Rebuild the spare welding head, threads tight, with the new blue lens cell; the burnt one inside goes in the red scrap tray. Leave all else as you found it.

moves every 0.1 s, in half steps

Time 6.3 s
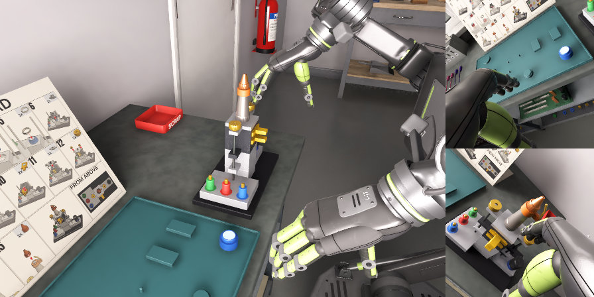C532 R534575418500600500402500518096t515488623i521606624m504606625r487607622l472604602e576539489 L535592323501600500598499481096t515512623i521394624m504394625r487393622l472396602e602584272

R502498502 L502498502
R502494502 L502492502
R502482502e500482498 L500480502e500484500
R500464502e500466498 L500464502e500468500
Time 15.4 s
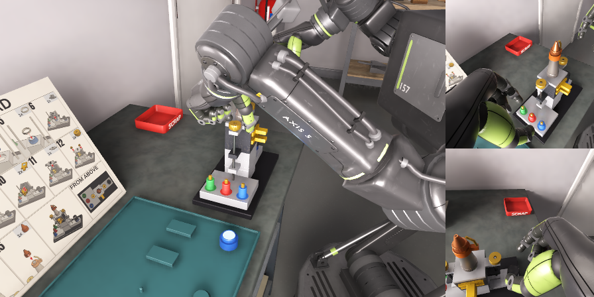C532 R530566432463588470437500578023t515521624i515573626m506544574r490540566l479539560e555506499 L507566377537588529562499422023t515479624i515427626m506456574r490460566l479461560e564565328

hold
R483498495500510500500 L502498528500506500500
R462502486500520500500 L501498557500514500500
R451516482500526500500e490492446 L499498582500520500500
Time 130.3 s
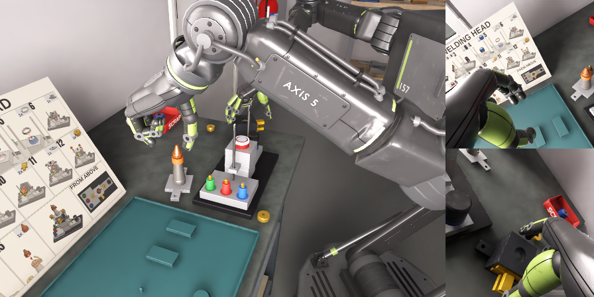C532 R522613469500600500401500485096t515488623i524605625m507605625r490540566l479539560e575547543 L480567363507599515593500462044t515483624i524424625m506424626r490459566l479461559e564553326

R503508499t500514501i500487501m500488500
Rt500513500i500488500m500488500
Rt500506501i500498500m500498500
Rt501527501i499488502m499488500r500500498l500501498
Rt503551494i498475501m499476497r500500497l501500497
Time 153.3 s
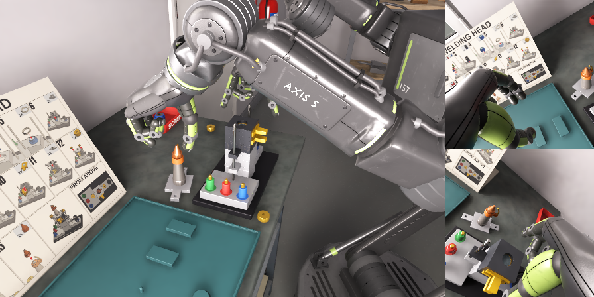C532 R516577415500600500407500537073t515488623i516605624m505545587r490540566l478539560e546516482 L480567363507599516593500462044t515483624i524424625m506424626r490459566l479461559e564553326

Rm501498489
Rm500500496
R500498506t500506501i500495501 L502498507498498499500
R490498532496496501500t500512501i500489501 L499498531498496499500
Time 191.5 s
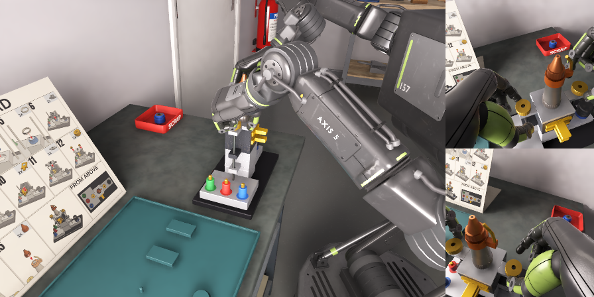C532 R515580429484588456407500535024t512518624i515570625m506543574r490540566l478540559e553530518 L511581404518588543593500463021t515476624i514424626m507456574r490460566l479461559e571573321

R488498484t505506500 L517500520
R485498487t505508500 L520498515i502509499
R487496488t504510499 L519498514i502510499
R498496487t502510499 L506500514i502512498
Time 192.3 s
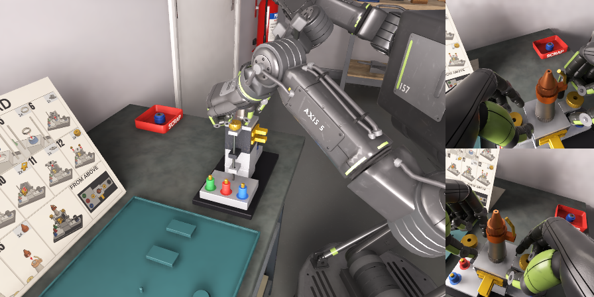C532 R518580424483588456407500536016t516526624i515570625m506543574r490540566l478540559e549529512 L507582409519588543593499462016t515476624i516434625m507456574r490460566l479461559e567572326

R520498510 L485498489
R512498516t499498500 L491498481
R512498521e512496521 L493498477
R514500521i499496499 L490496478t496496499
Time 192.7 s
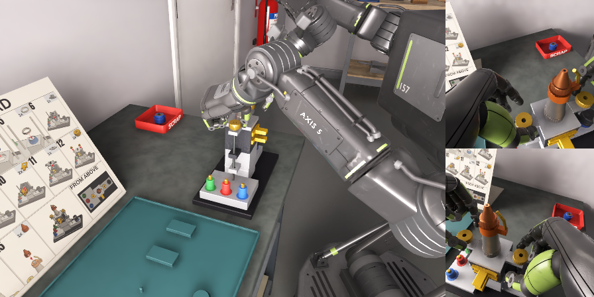C532 R520580427482588456407499536022t515523624i516577626m506543574r490540566l478540559e551528515 L505582406519588543593499462024t519483625i515430625m507456574r490460566l479461559e567571325

R515500517i499493499 L488496479t495493499
R519500514i499490498 L485498483t494491499
R519500512i500489498 L486498485t495489498
R507498513i501488498 L498498487t498488498
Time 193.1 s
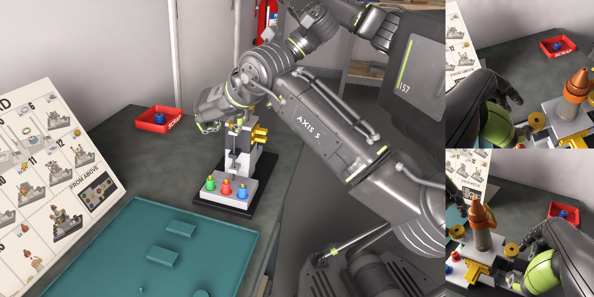C532 R523581431483588456407500536020t515523624i514573625m506543574r490540566l478540559e553529518 L502582403518588543593499462018t512476624i515430625m507456574r490460566l479461559e568571325

R491498514i501489498 L515498486t501492499
R473498512i501492499 L534498486t502498500
R462500509i500500501 L543498489t502503501
R469498499i500504501 L534498500t502505501
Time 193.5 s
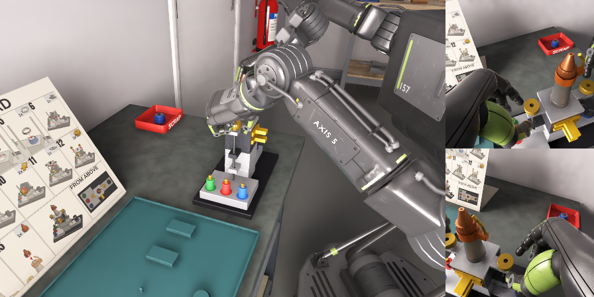C532 R517581433483588456407500536017t515523624i515566625m506543574r490540566l478540559e555530521 L509582400518588543593500462015t514473624i515430625m507456574r490460566l479461559e571572320

R485498489i500505501 L519498512
R493498481 L511498518
R492498479t503502500 L512498523
R490498480t505504500 L516500524
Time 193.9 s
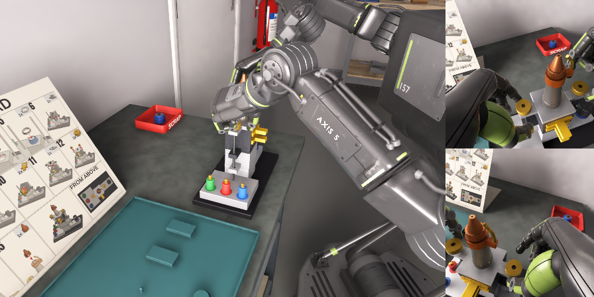C532 R515581429483588456407500536024t511518624i515570625m506543574r490540566l478540559e552530518 L511581403518588543593500463021t515476624i514424626m507456574r490460566l479461559e571572321

R488496484t506506500 L517500520i501506499
R485496487t505508500 L520500517i501509499
R487498489t504510499 L519498514i501510499
R498498487t501509499 L508498515i501511499
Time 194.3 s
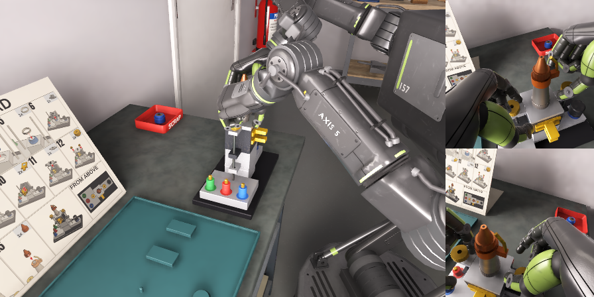C532 R512581426483588456407500536019t518523625i515570625m506543574r490540566l478540559e550530515 L514581407518588543593499462020t515477624i515427626m507456574r490460566l479461559e570573322

R516498484t500507499 L491498516i501510499
R534498486t498503500e496486486 L473500512
R543498491t498498500 L462500509i500498500
R533498502t498496500 L469498499i499495500
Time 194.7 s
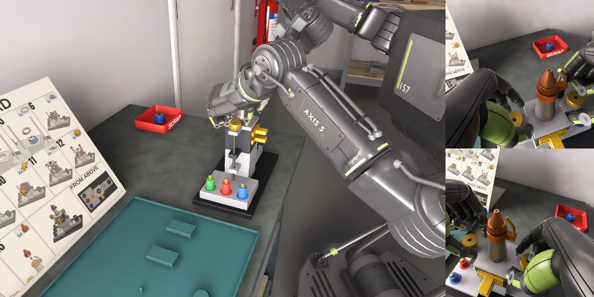C532 R519581424483588456407500536015t516527624i515570625m506543574r490540566l478540559e550528512 L507582409519588543592499462017t515477624i516434625m507456574r490460566l479461560e567572326

R519498512 L485496489
R512498516 L491498482
R511498518t499499500 L492498479
R515498519i499496499 L490496478
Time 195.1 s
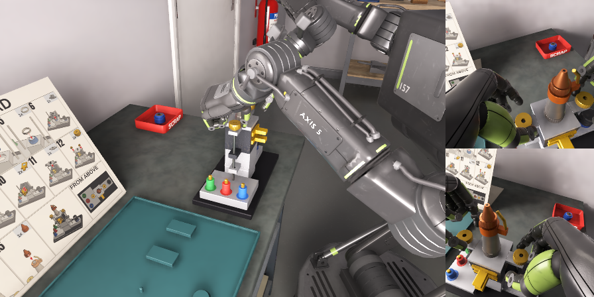C532 R520580427482588456407500536021t515524624i516576626m506543574r490540566l478540559e551528514 L505582406519588543593499462024t518483625i515430625m507456574r490460566l479461559e567572326

R517500520i499493499 L488496479t495493499
R519500514i499490499 L485498483t495491499
R517500512i500489499 L486498485t496488498
R507500513i501488498 L498498487t498488498
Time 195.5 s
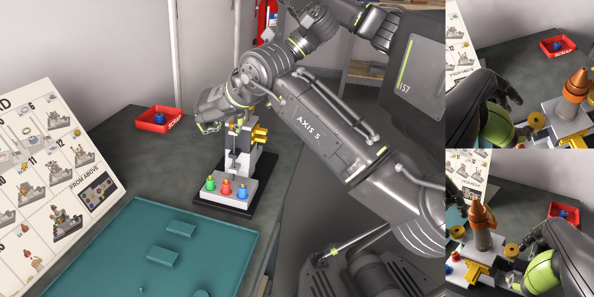C532 R523581431483588456407500536020t515523624i514574626m506543574r490540566l478540559e553529518 L502582403518588543593499462019t512477624i515430625m507456574r490460566l479461559e568571325

R496498513i501488498 L511496487t501491498
R495498509 L512498489
R499498504i500499500 L506498494t502503501
Ri500504501 Lt502505501
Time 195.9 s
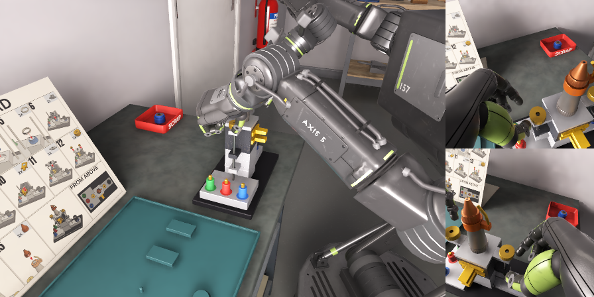C532 R522581432483588456407500536016t515523624i515565624m506543574r490540566l478540559e554529520 L504582401518588543593499462014t514473623i515430625m507456574r490460566l479461559e569572323

Ri500505501
Lt501503501
hold
R491498501 L515498499
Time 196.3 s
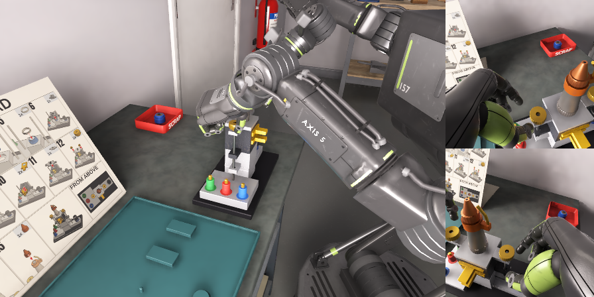C532 R522581432483588456407500536018t515523624i515570625m506543574r490540566l478540559e554529520 L504582401518588543593499462019t515477625i515430625m507456574r490460566l479461560e569572323

R471498505 L535498494e515500480
R466498502 L539498498e518500476
R478498491 L525498506
R490498484 L512498514
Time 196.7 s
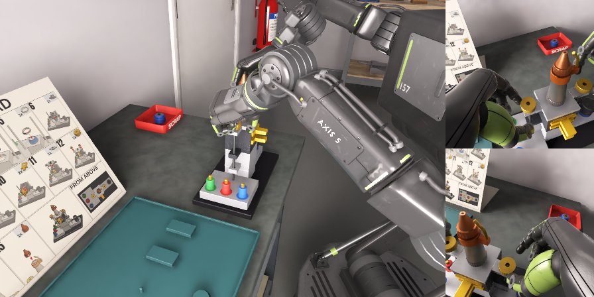C532 R516581432483588456407500536020t512522624i515570625m506543574r490540566l478540559e554530520 L510582401518588543593500463020t515477625i514428625m507456574r490460566l479461559e572572320

R493498481 L510498520
R491498481t504503500 L514498523i501503501
R489498482t505505500 L516500522
R486496485t506507500 L517500518i502508500
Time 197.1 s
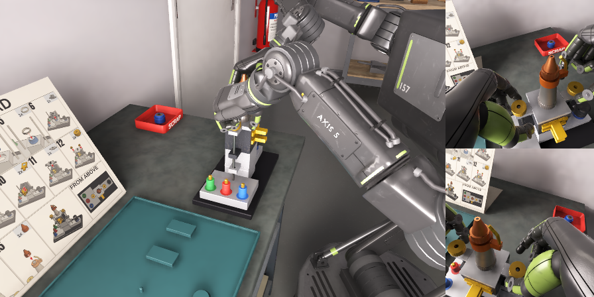C532 R514581428483588456407500536024t514518625i515570625m506543574r490540566l478540559e552530516 L512582405518588543593500463022t515477625i514423626m507456574r490460566l479461559e571572321

R485496487t505509500 L520500515i502510499
R492496487t503510499 L514500515i502511499
R507498485t500508499 L500498515i501511498
R523498486t499504499 L481498515i500508498
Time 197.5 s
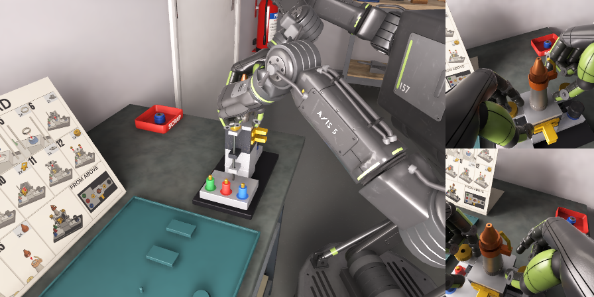C532 R513581425483588456407500536014t518527624i515570625m506543574r490540566l478540559e550530513 L513582408518588543593499462017t515477625i516434625m507456574r490460566l479461559e570572322

R540498487t498498500 L463498511i499500500
R541498496t498496500 L463498505i499496501
R525498508t498496500 L479498493i499495501
R514498515 L490498484
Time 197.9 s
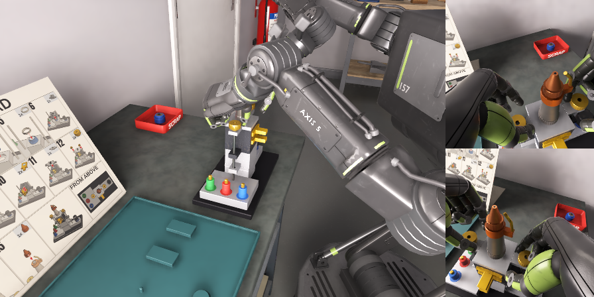C532 R519581425483588456407500536019t516524624i516572625m506543574r490540566l478540559e550529512 L506582409519588543592499462020t517478625i515431626m507456574r490460566l479461560e567571326

R511498518 L492498479
R513500519e512494516 L490498478t497497499
R515500519i499494499e512494514 L490498480t495494499
R518500516i499492499 L487498481t495491498
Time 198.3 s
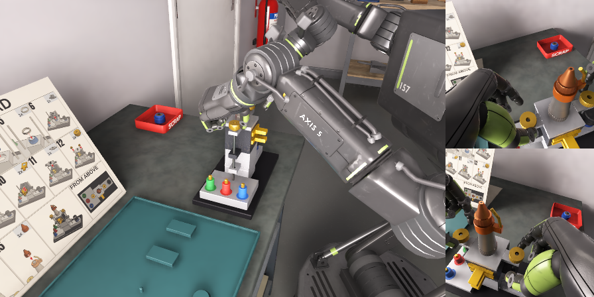C532 R521581429482588456407499536022t515523624i515577626m506543574r490540566l478540559e552528516 L505582405519588543593499462026t517484625i515430626m507456574r490460566l479461559e568571325

R521500513i500490499 L484498484t495489498
R515498513i500489499 L490498486t497488498
R500498515i501488499 L506498487t500489498
R481498513i501490499 L526498485
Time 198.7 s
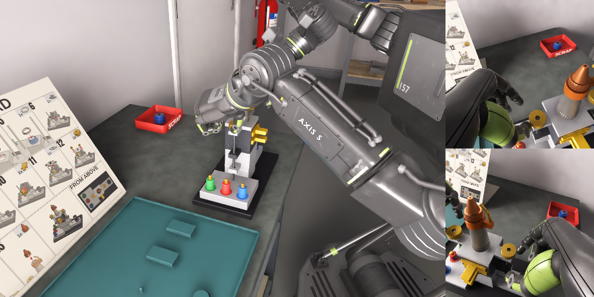C532 R522581432483588456407500536017t515523624i515567625m506543574r490540566l478540559e554529519 L504582402518588543593499462014t513472623i515430626m507456574r490460566l479461560e568571324

R465498512i501496499 L542498486t502501501
R463498503i500502500 L540498494t502505501
R477498493i500505500 L525498506
R490498484 L512498514
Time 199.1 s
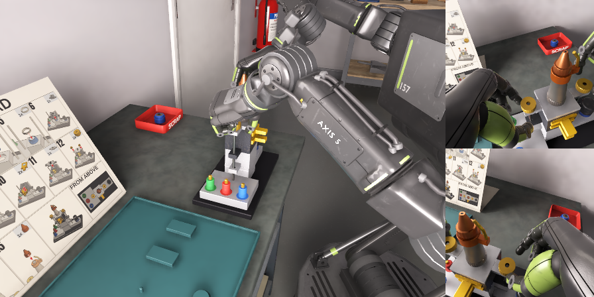C532 R516581432483588456407500536019t513522624i515568625m506543574r490540566l478540559e554530520 L510582401518588543593500463018t515476624i514428626m507456574r490460566l479461559e572573320

R493498481 L510498520
R492498479t503503501 L514498523
R489498482t504505501 L516500522i502505499
R486498485t505507500 L519500521i502508499
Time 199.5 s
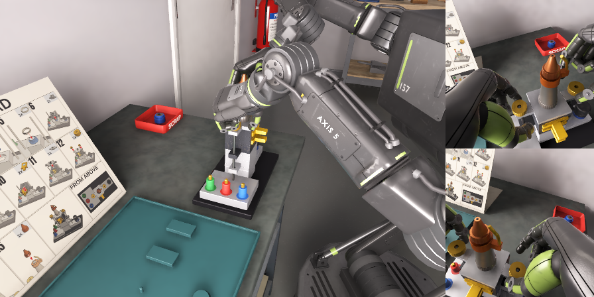C532 R514581428483588456407500536025t514517625i516570625m506543574r490540566l478540559e552530516 L512582405518588543593500463022t515476624i514423626m507456574r490460566l479461560e571573321

R485498487t505509499 L520498517i502510499
R492496487t503510499 L514498515i501511499
R507496485t501509499 L500498515i501510498
R523498486t499506499 L481500513i500507498
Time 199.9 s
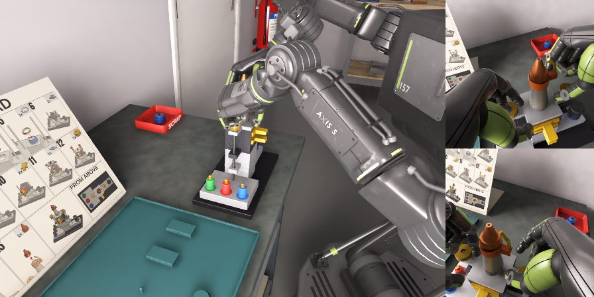C532 R513581425483588456407500536015t518527624i516570625m506543574r490540566l478540559e550530513 L513582408518588543593499462016t515477624i516434625m507456574r490460566l479461560e570573323

R540500487t498499500 L465500512i500500499
R539498496t498496500 L465498506i499496501
R525498508 L477496493
R516498516t499497500 L488496484i499497501
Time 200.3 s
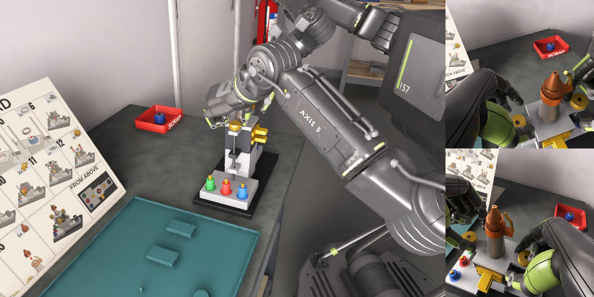C532 R519581425483588456407500536018t516524624i516572625m506543574r490540566l478540559e550529512 L506582409519588543592499462020t517479624i515431625m507456574r490460566l479461559e567572326

R513498519 L492498479t499499500
R513498519i499497500 L490498478t497497500i500499500
R515500519i499494500e513494519 L490498480t496494499
R518500516i499491499e510494514 L487496481t495491499
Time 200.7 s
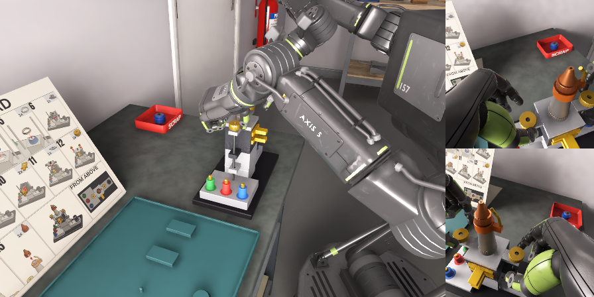C532 R521581429482588456407499536022t515523624i515577626m506543574r490540566l478540559e552529516 L505582405519588543593499462026t517484625i515430625m507456574r490460566l479461560e568572325

R519500512i500489499 L484496484t495489499
R513500512i500488498 L490498486t497488498
R500500515i501487498 L505498485t500489498
R494498511 L512498487t501493499
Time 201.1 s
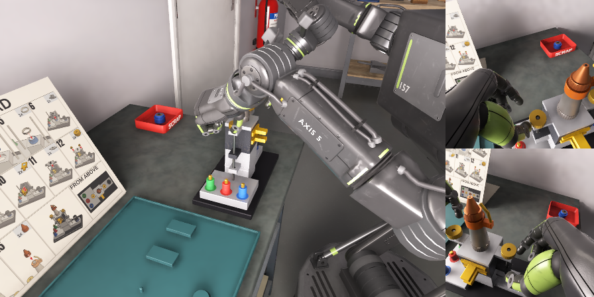C532 R522581432483588456407500536017t515523624i515567624m506543574r490540566l478540559e554529519 L503582402518588543593499462014t513472623i515430625m507456574r490460566l479461560e568572324

R496498505i501497500 L511498493t502500500
Ri500503501 L505498497t502504501
R500498500i500505501 Lt502506501
hold
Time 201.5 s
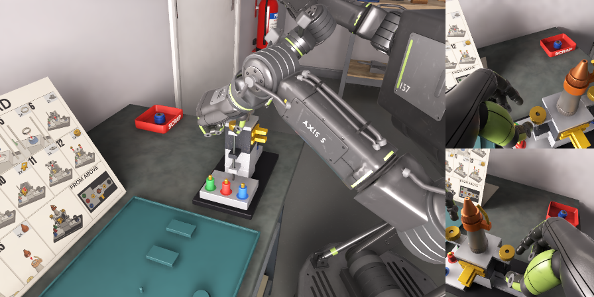C532 R522581432483588456407500536018t515523624i515569625m506543574r490540566l478540559e554529520 L504582401518588543593499462017t515475624i515430625m507456574r490460566l479461560e569572323

R491498501
R471498505
R466498502
R477498493
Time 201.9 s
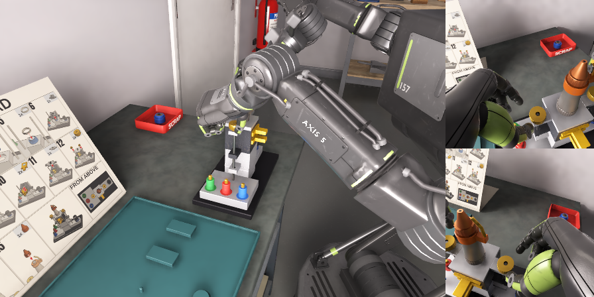C532 R516581433483588456407500536019t515523624i515570625m506543574r490540566l478540559e554530521 L504582401518588543593499462018t515477624i515430625m507456574r490460566l479461560e569572323

R490498484
R493496481
R492498479
R488500479t505505500
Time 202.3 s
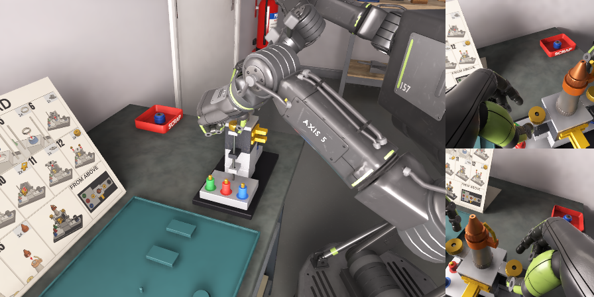C532 R515581429483588456407500536024t512518624i515570625m506543574r490540566l478540559e552530518 L504582401518588543593499462018t515477624i515430625m507456574r490460566l479461559e569572323

R485498483
R483498486t505509500
R491498489t503510499
R508498488t501508499
